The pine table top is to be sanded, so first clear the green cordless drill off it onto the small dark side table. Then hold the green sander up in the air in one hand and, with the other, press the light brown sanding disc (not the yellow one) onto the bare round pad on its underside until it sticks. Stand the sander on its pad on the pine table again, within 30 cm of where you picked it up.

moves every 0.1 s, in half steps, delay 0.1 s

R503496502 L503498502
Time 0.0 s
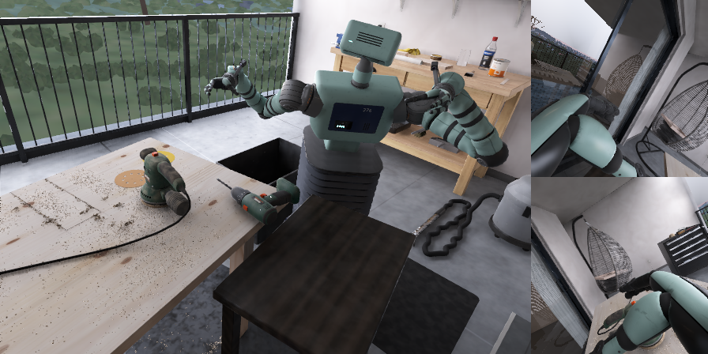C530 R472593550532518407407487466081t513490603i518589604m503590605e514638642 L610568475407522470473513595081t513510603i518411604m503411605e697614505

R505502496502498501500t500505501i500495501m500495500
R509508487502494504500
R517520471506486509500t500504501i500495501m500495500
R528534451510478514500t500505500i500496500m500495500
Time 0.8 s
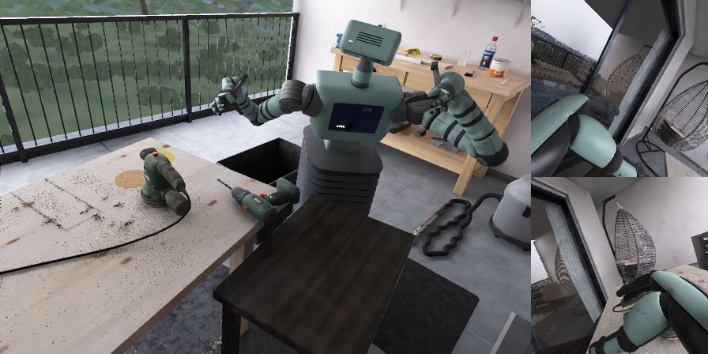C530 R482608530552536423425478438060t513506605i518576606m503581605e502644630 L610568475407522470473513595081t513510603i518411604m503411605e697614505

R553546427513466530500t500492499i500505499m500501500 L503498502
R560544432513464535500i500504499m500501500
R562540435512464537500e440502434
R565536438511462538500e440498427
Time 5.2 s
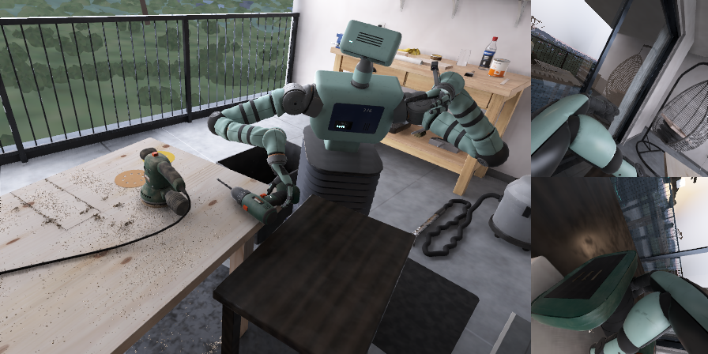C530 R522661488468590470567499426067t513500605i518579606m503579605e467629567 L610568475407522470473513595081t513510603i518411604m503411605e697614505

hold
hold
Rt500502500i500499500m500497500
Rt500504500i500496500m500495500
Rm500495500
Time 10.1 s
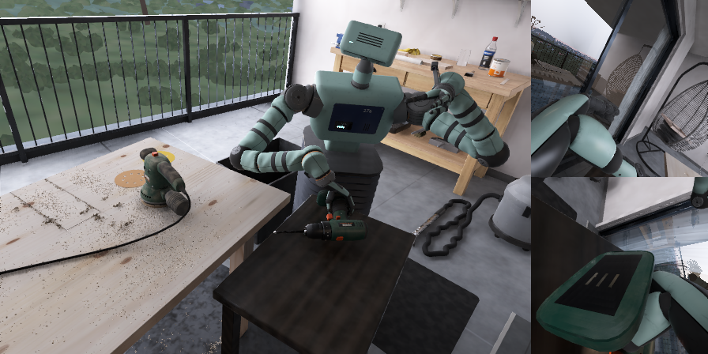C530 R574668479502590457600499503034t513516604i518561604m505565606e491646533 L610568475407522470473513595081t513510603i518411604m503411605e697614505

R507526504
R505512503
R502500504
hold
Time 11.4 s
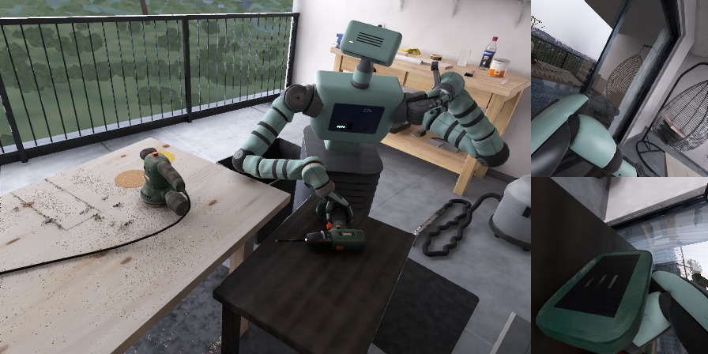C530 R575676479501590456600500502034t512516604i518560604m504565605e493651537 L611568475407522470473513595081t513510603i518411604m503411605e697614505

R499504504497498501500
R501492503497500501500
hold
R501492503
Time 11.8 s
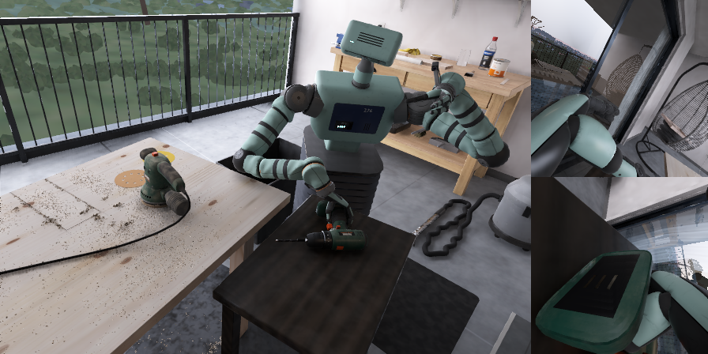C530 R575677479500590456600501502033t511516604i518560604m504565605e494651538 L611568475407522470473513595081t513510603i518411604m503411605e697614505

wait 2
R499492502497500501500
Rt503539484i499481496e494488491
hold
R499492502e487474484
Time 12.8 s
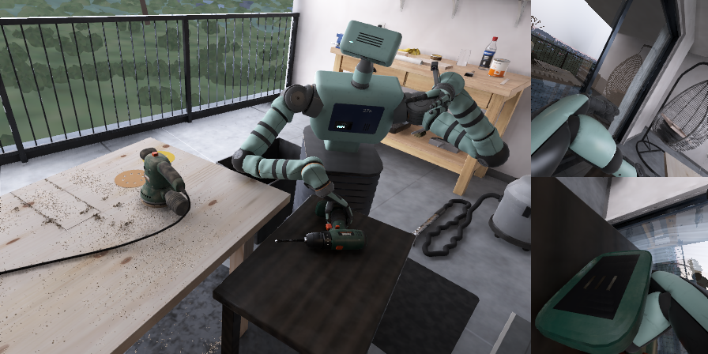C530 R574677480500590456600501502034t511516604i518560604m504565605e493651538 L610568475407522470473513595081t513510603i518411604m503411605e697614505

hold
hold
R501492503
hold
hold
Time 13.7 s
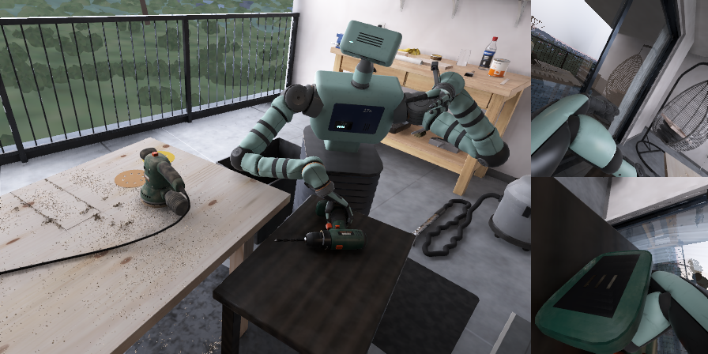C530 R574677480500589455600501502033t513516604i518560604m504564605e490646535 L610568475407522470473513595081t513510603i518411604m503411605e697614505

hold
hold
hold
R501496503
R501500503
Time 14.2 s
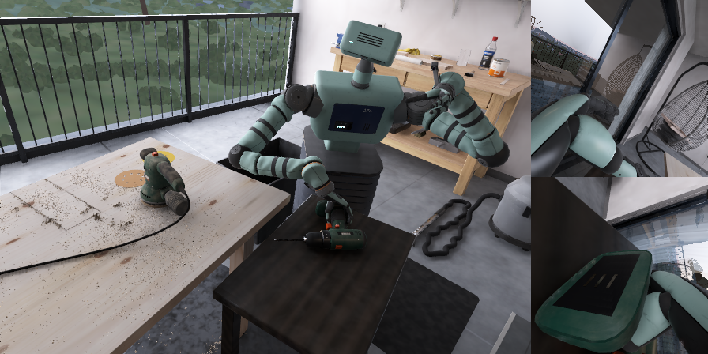C530 R574677480500589455600501502033t513516604i518560604m504564605e490646535 L610568475407522470473513595081t513510603i518411604m503411605e697614505

R502502501
R502504501
R501504503
R501504503
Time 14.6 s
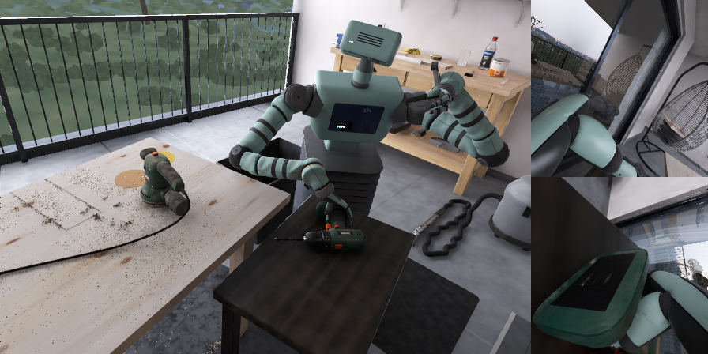C530 R574678480500589455600501502033t513517604i518560604m504564605e490646535 L610568475407522470473513595081t513510603i518411604m503411605e697614505

R501506503
R501492503497500501500
R502490501499500502500
hold
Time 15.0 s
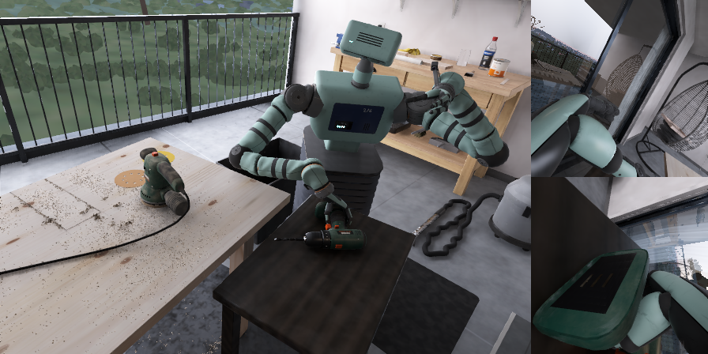C530 R574678480499589454600502502032t513517604i518560604m504563605e490647536 L610568475407522470473513595081t513510603i518411604m503411605e697614505

hold
hold
hold
R501500503501500498500t504532489i499485497m500488496
Rt501513498i500494500m500495499
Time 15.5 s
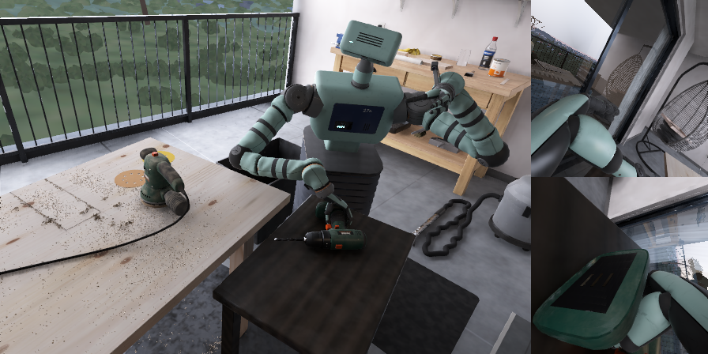C530 R574678480499589454600502502032t513517604i518560604m504563605e490647535 L610568475407522470473513595081t513510603i518411604m503411605e697614505

R502496501t500499500i500501500m500501500
Rt500499500m500501500
Rt500499500i500501500m500502500
Rt500499500i500501500m500502500
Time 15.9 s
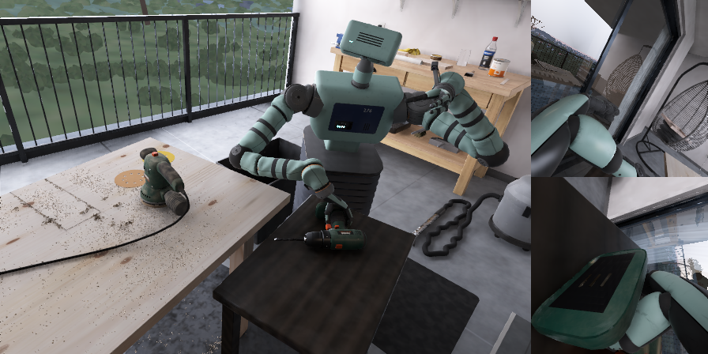C530 R574678480500589455600501502039t512513604i518563604m504566605e490647535 L610568475407522470473513595081t513510603i518411604m503411605e697614505

Rt500496500i500505501m500505500
Rt501489500i500512501m500510500
Ri499513500m500508500
Rt500494500i499507500m500504500
Rt500499500i500501500
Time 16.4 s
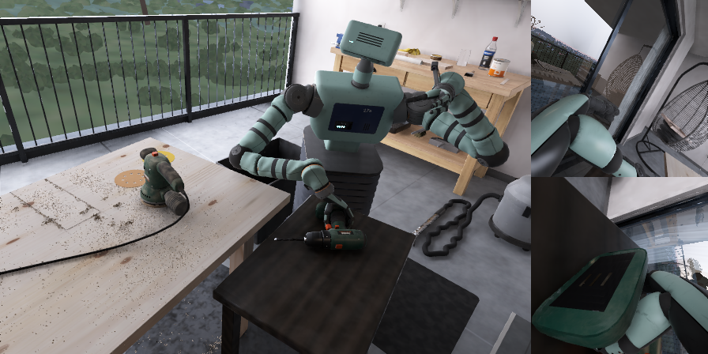C530 R574678480500589455600501502058t513504604i518575605m504574605e490647536 L610568475407522470473513595081t513510603i518411604m503411605e697614505

Rt500501500
Ri500499500
R501488503
R501476503
R502456501
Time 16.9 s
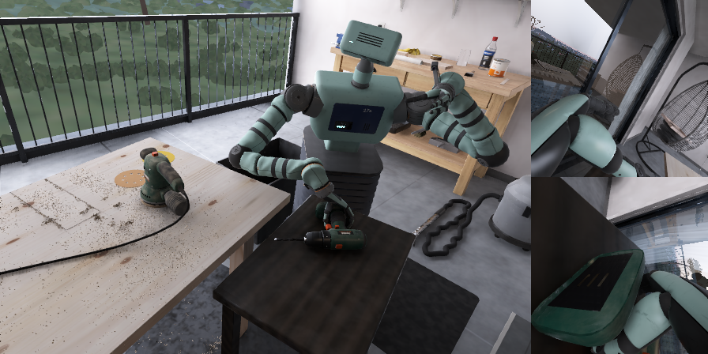C530 R574676480500589455600501502057t513504604i518574605m504574605e490645535 L610568475407522470473513595081t513510603i518411604m503411605e697614505

R502440501
R493432503500502500500
R479430503497504498500t500498500i500502500m500502500
R456442505491510496500
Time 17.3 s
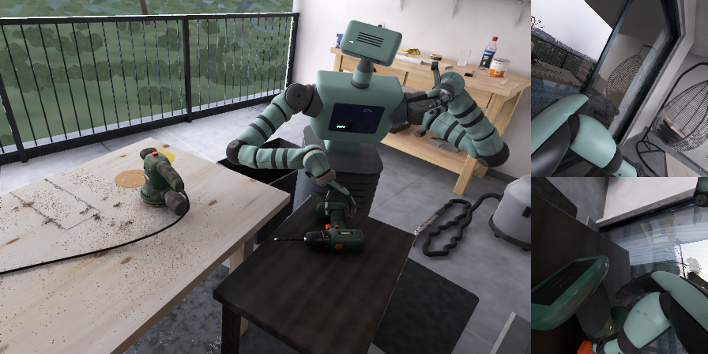C530 R572662480500589454600500500058t513504604i518574605m504574605e486637531 L610568475407522470473513595081t513510603i518411604m503411605e697614505

R436458506486516493500i500502500e451482552
R416472507482522491500e443488582
R404482508479524491500e441484603
R398484509478526490500e448480614
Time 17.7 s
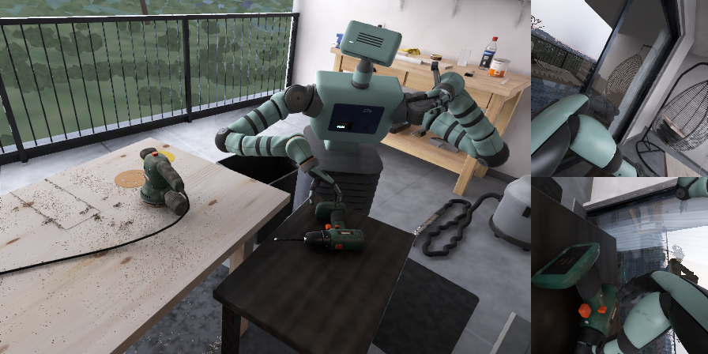C530 R554655481498582443599493485061t513503604i518576605m504576605e473633549 L610568475407522470473513595081t513510603i518411604m503411605e697614505

R397486511479526491500e457478615
R397490514482526495500
R399490519485528497500
R401490526489528502500e490478599
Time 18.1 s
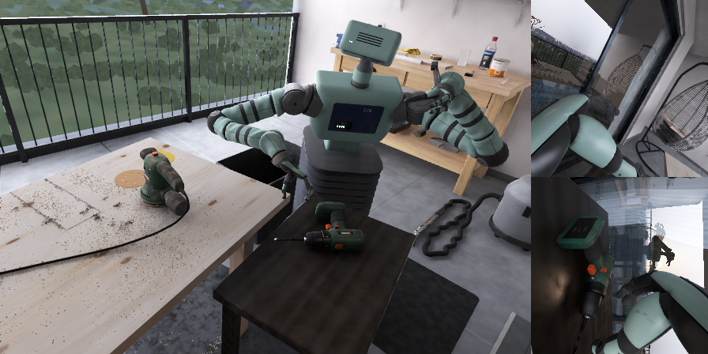C530 R534653483492575434594485470061t513503604i518576605m504576605e467628568 L610568475407522470473513595081t513510603i518411604m503411605e697614505

R402492531496528507500e497482592
R402494536498528506500e503482586
R402494539500528507500e508484582
R404492537499528509500
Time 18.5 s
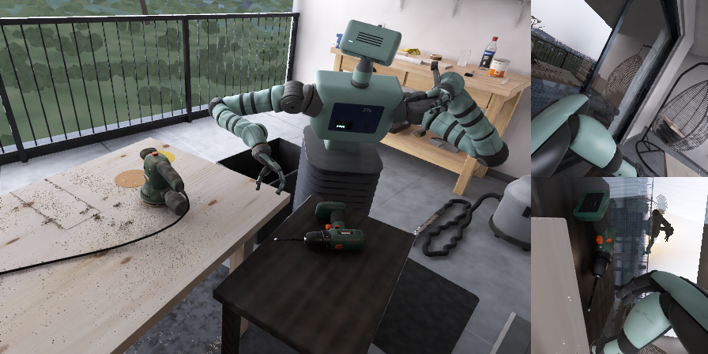C530 R509651491475572436586486451061t513503604i518576605m504576605e466621594 L610568475407522470473513595081t513510603i518411604m503411605e697614505

R402492536499528509500
R401494537502530508500
R401494540502530508500
R404496544500528507500
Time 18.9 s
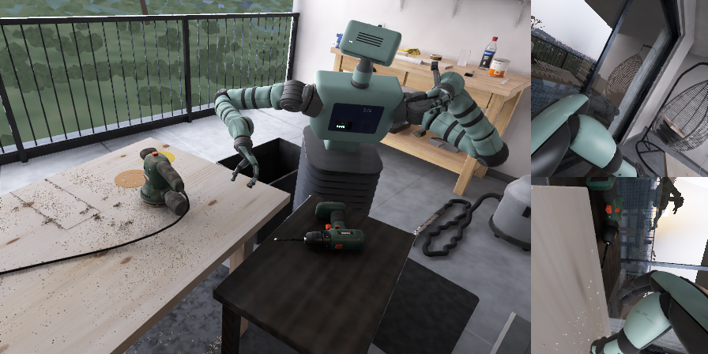C530 R487650498458571443575491434061t513503604i518576605m504576605e470618609 L610568475407522470473513595081t513510603i518411604m503411605e697614505

R404496547501528506500e525496550
R406498551502526504500e524494547
R408500556502526501500
R409500557502528501500
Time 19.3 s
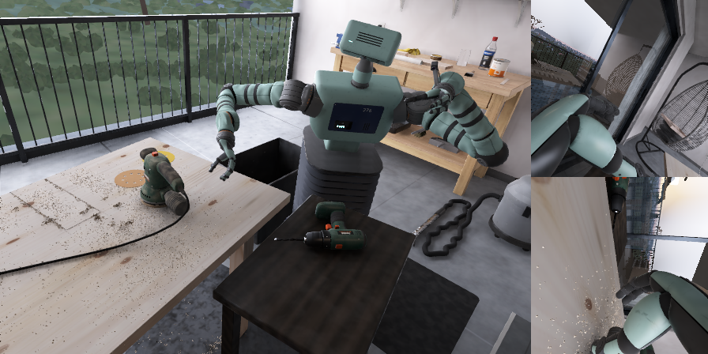C530 R466650509447571453561493421061t513503604i518576605m504576605e475615620 L610568475407522470473513595081t513510603i518411604m503411605e697614505

R408500559502528501500
R408502559502526501500
R409500557502526501500
R410500553502526501500e511494517
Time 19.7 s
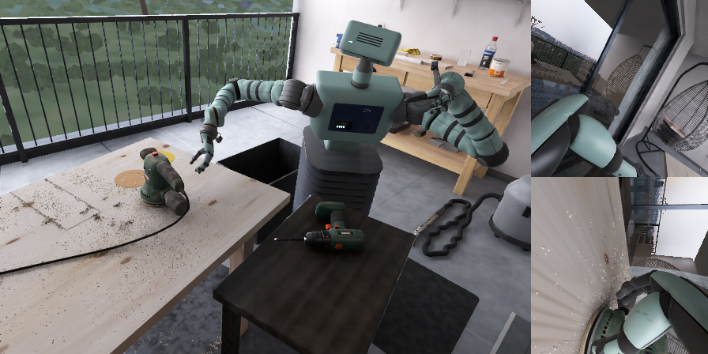C530 R448650520440571463546493412061t513503604i518576605m504576605e479612626 L610568475407522470473513595081t513510603i518411604m503411605e697614505

R410500548503524499500e502496504
R409500533503522499500
R405500514502522501500
R402500495500520500500
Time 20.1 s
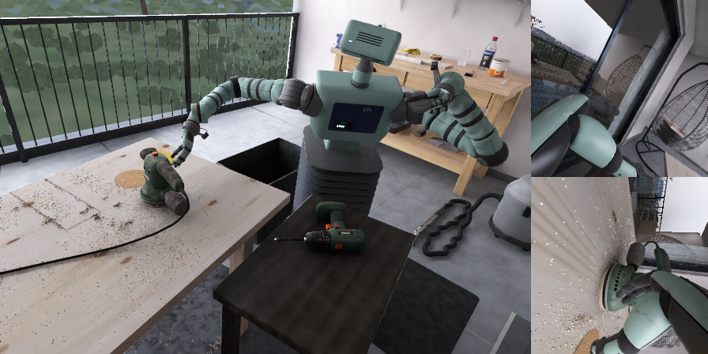C530 R428651529435572475530494405061t513503604i518576605m504576605e479609627 L610568475407522470473513595081t513510603i518411604m503411605e697614505

R401498480500518500500
R401498473502516501500
R401498473502516501500
R402502474500514500500
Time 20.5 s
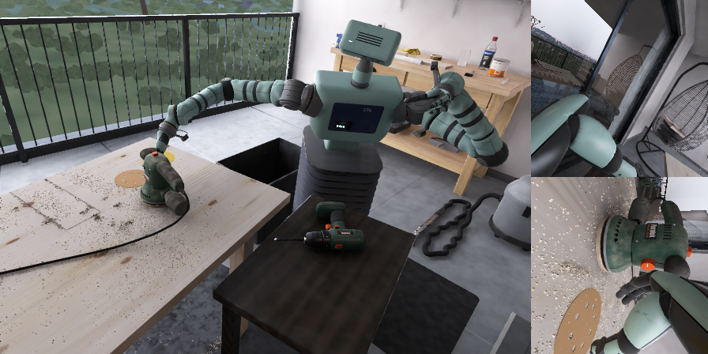C530 R402652523433573485516495401061t513503604i518576605m504576605e469609611 L610568475407522470473513595081t513510603i518411604m503411605e697614505

R407506474500512500500
R417514476501510503500
R428522481501506503500
R448522487
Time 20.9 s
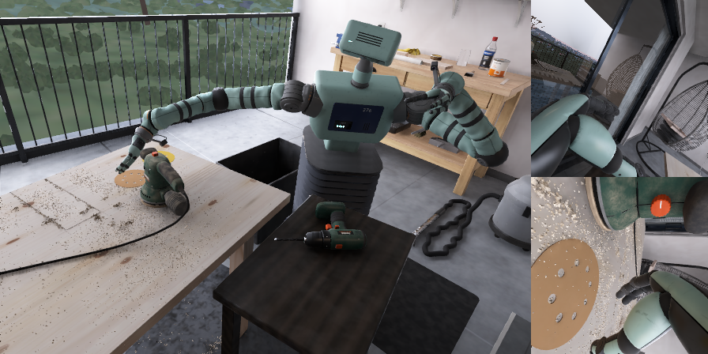C530 R383656518433573489510495401061t513503604i518576605m504576605e464616592 L610568475407522470473513595081t513510603i518411604m503411605e697614505

R468522491
R484516494
R497508498
R502502501
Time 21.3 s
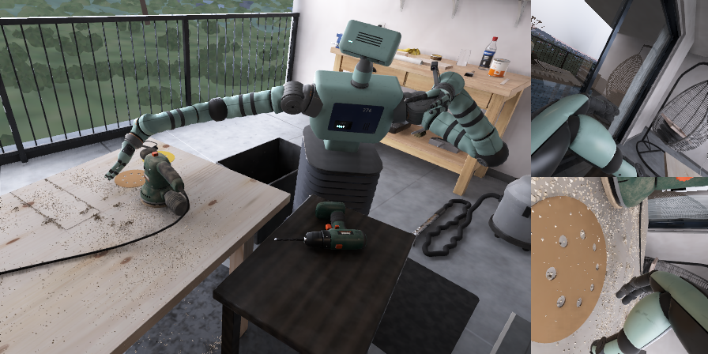C530 R378660516433573490510495401061t513503604i518576605m504576605e464620584 L610568475407522470473513595081t513510603i518411604m503411605e697614505

R503498502
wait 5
R503494502
hold
hold
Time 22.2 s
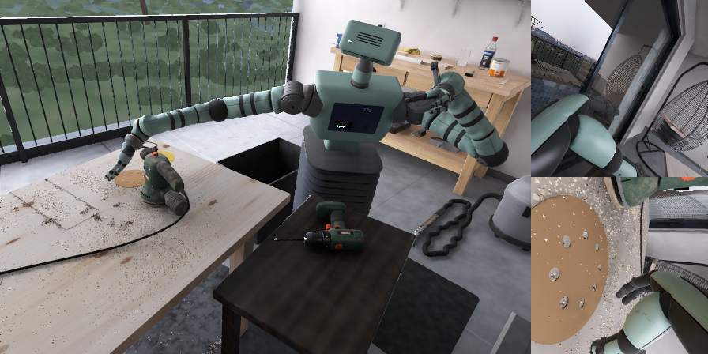C530 R378661516432573490510495401061t513503604i518576605m504576605e464621584 L610568475407522470473513595081t513510603i518411604m503411605e697614505

hold
R503500502
R503504502502498501500
R505506503503498499500
R505506503503500499500
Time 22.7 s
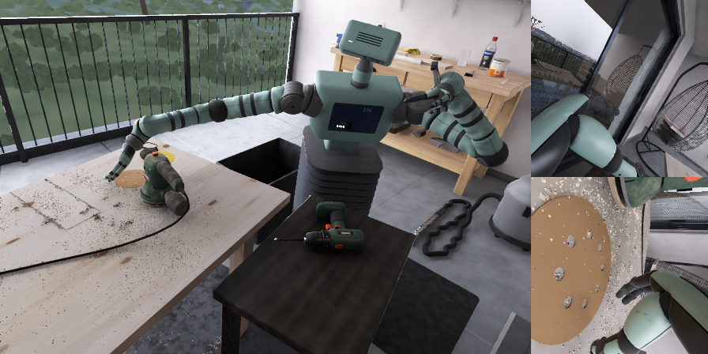C530 R379662516433573490511496401061t513503604i518576605m504576605e464621584 L610568475407522470473513595081t513510603i518411604m503411605e697614505

R502506504
R502506504
R503506502
R503506502
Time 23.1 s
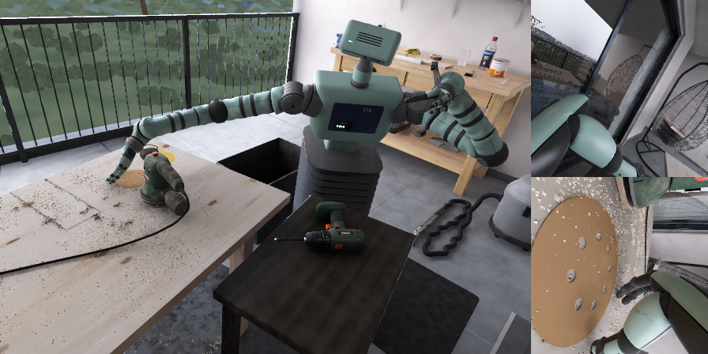C530 R379664517433573491510497401061t513503604i517576605m504576605e465623583 L610568475407522470473513595081t513510603i518411604m503411605e697614505

R503506502
R502496501
hold
Ri502501500
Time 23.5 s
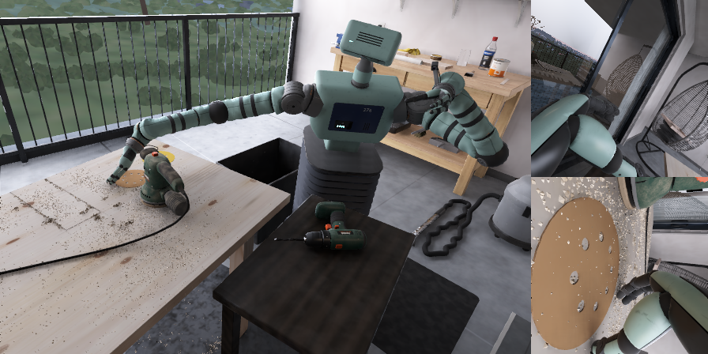C530 R379664517432573491510497401061t512503604i517576605m504576605e465623583 L610568475407522470473513595081t513510603i518411604m503411605e697614505

hold
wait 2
R503498502
R503504502i501500501
R503508502
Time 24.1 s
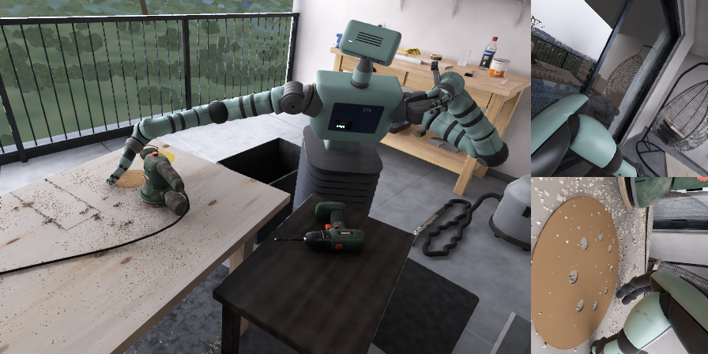C530 R379665517432573490510496401061t512502604i517576605m504576605e465623583 L610568475407522470473513595081t513510603i518411604m503411605e697614505

hold
Ri503501500
hold
Ri504501500
Rt502500501
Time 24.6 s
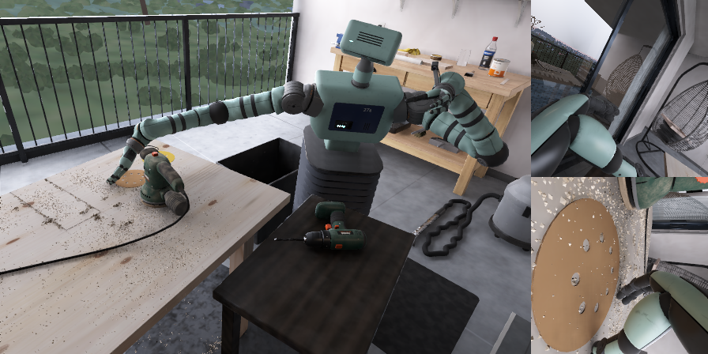C530 R379665517432573490510496401061t511502604i516576605m504576605e465624583 L611568475407522470473513595081t513510603i518411604m503411605e697614505

R505506503
R511508505t503500501i505501500
R524506507503498499500
R537506510503496499500t503502500i503499500m500499500
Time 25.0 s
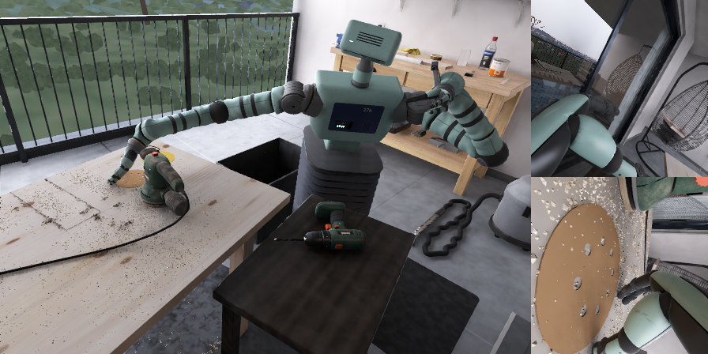C530 R381665517432573490510496401062t511502605i516578605m504576605e465623587 L610568475407522470473513595081t513510603i518411604m503411605e697614505

R549506516503494499500t502508500i502494501m500497500
R559506520503492499500t502515500i501489501m500495500
R562506519501492498500t503516500i502487501m500495500
R563506520501490498500t503509500i502491500m500498500
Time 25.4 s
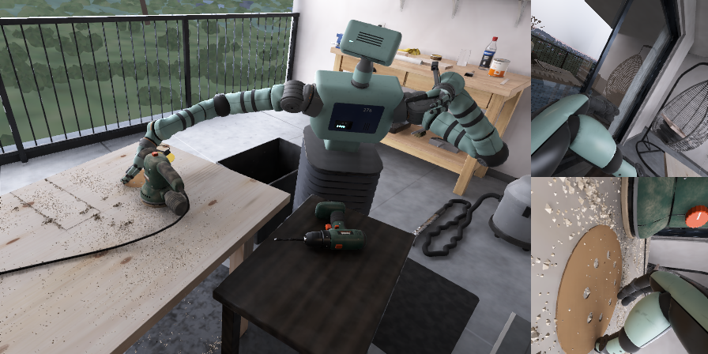C530 R393665520432572487515496401048t510512605i515573606m504572605e467620600 L611568475407522470473513595081t513510603i518411604m503411605e697614505

R563506520504490498500t503501500i503495500m500498500
R563506520504492498500t502498500i503496500m500496500
R563506520501492498500t502495500i503499500m499500500
R565506521501490498500t502500500i503495500m500495500
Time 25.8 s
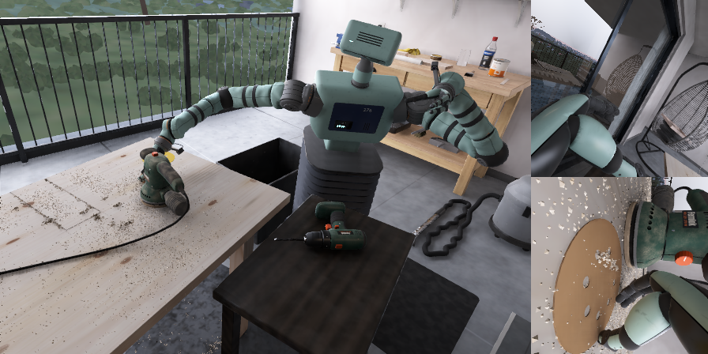C530 R407665524433572483521496402043t510514605i515570605m504569605e471616611 L610568475407522470473513595081t513510603i518411604m503411605e697614505

R563506520504488498500t502493500i503505500m500502500
R564506519504488498500t503501500i503496500m500496500
R564506519503488499500t502497500i503501500m500501500
R564506519503488499500t502500500i503495500
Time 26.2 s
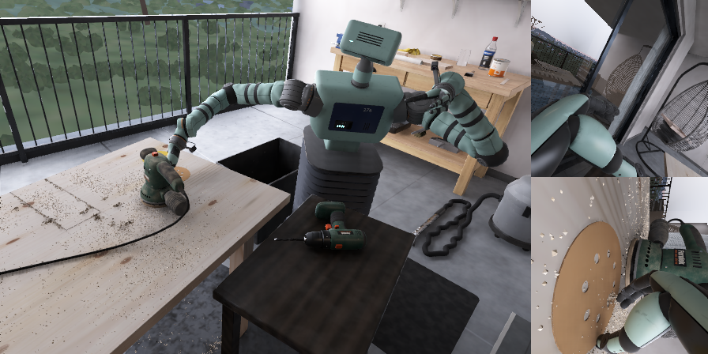C530 R420665527434572478529496404046t510511605i515570605m503567605e475615621 L610568475407522470473513595081t513510603i518411604m503411605e697614505

R564506519502488497500t502498500i503501500
R566506520502488497500t502502500i503497500m500498500
R564506519503488499500m500497500
R564506519503488499500t503501500m500501500
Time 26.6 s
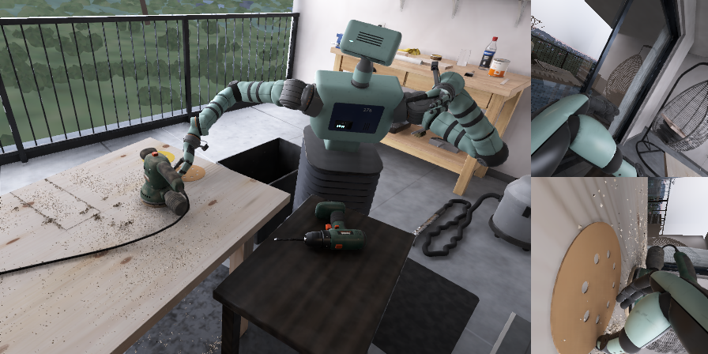C530 R434665531437572472536496407046t510510605i515570605m503567605e481615628 L610568475407522470473513595081t513510603i518411604m503411605e697614505

R564504519504488498500t503501500m500499500
R563506520504488498500
R564506519503486499500
R564506519503486499500t502498500i503503501m500502500
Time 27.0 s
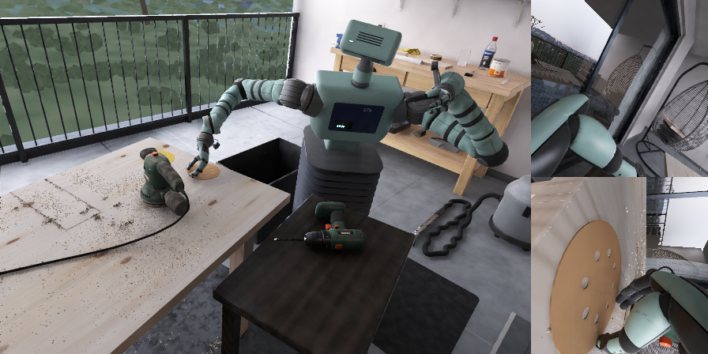C530 R446665534439572468543496410045t510510604i515568605m503567605e485613633 L610568475407522470473513595081t513510603i518411604m503411605e697614505

R560506518503488499500t502501500i503499501m500499500
R558506517503490499500t502496500i503504501m500506500
R544506513503492499500i503501500
R528502509503494499500t502498500i504503500m500502500e507496507
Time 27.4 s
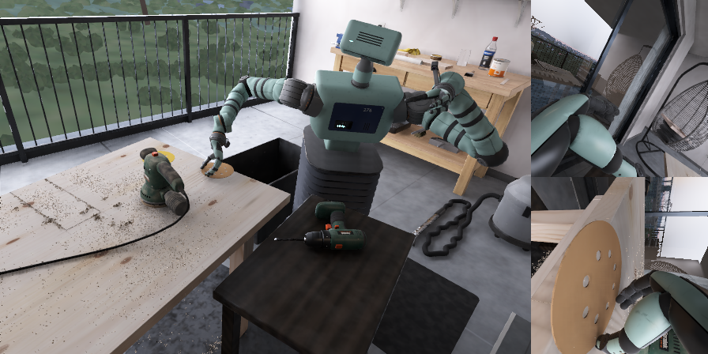C530 R459665537441572463549496413048t510509604i514570605m503569605e491612639 L610568475407522470473513595081t513510603i518411604m503411605e697614505

R511492505t502495500i504506500m500506500e502498501
R499480502e500500500
R497482501501498498500e498502499
Rt501497500
